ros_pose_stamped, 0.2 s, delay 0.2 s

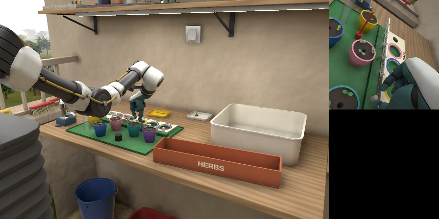R 619 -167 68, 0 0 -100, 36 93 0, 8, tips 15 30 124, 16 63 125, 6 43 74, -10 40 66, -21 39 60. Base. Camera -349 -776 479, 85 41 -31, 43 -90 -1
pose: {position: {x: 0.6186, y: -0.1674, z: 0.0684}, orientation: {x: -0.185, y: -0.983, z: 0.002, w: 0.000}}
gripper: {position: 0.0082}
thumb: {thumb_x: 0.0150, thumb_y: 0.0301, thumb_z: 0.1244}
index: {index_x: 0.0155, index_y: 0.0632, index_z: 0.1250}
middle: {middle_x: 0.0065, middle_y: 0.0435, middle_z: 0.0743}
ring: {ring_x: -0.0097, ring_y: 0.0402, ring_z: 0.0660}
little: {little_x: -0.0213, little_y: 0.0392, little_z: 0.0596}
base: {forward: 0.0000, left: 0.0000, turn_left: 0.000}

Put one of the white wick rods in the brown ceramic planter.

pose: {position: {x: 0.6190, y: -0.1678, z: 0.0448}, orientation: {x: -0.185, y: -0.983, z: 0.002, w: 0.001}}
gripper: {position: 0.0014}
thumb: {thumb_x: 0.0150, thumb_y: 0.0361, thumb_z: 0.1244}
index: {index_x: 0.0155, index_y: 0.0602, index_z: 0.1250}
middle: {middle_x: 0.0056, middle_y: 0.0434, middle_z: 0.0740}
ring: {ring_x: -0.0098, ring_y: 0.0402, ring_z: 0.0656}
little: {little_x: -0.0208, little_y: 0.0392, little_z: 0.0597}
